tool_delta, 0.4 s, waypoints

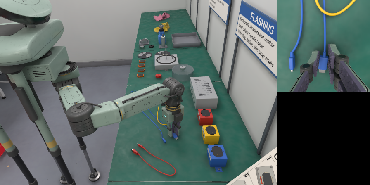R 93 707 679, 0 100 0, 88 0 48, 16. Base. Camera 1525, -5 57 82, 100 9 0

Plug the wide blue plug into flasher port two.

R500500487500500500490 B500500500
